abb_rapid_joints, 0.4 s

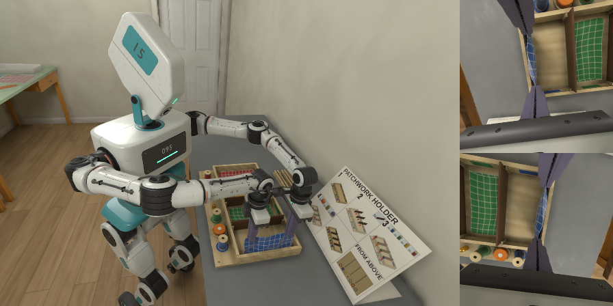R joints 102 -2 -105 64 107 -82 17, 509 43 99, 1 -1 -100, 73 -69 2, 2. L joints 97 17 -100 53 100 -87 -98, 611 152 100, 2 -1 -100, -73 69 -2, 2. Torso joints 322. Base. Camera 714 -485 803, -44 72 -53, 83 56 7
T_ROB_R: MoveAbsJ [102.4,-2.2,-105.5,63.9,107.3,-81.8,16.5], vmax, fine, tool0;
T_ROB_R: g_MoveTo 1.9;
T_ROB_L: MoveAbsJ [96.7,16.9,-99.5,52.9,99.6,-86.7,-97.9], vmax, fine, tool0;
T_ROB_L: g_MoveTo 2.0;
Set_torso [321.6];
Set_base [0.0,0.0,0.0];

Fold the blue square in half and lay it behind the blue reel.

T_ROB_R: MoveAbsJ [102.9,-5.0,-107.4,67.0,105.8,-80.1,22.0], vmax, fine, tool0;
T_ROB_R: g_MoveTo 1.0;
T_ROB_L: MoveAbsJ [97.1,25.3,-101.3,65.7,99.4,-81.3,-93.8], vmax, fine, tool0;
T_ROB_L: g_MoveTo 2.2;
